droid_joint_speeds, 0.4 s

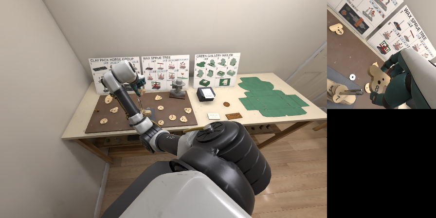R joints 35 -1 101 -33 -108 19, 503 -311 259, -12 -13 -98, 76 -64 0, 30, tips 15 17 124, 15 80 125, 6 45 63, -10 42 56, -22 42 51. Torso joints 446. Base. Head -45 50. Camera 47 -57 694, 45 -45 -77, -71 -71 0

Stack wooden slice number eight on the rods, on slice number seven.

[-0.06, -0.18, 0.07, -0.20, 0.00, -0.02, 0.85, 0.000, 0.000, 0.000, 0.000, 0.000, 0.000, 0.000, 0.000, 0.000, 0.000, 0.000, 0.000, 0.000, 0.000, 0.000, 0.000, 0.000, 0.000, 0.000, 0.00, 0.00]
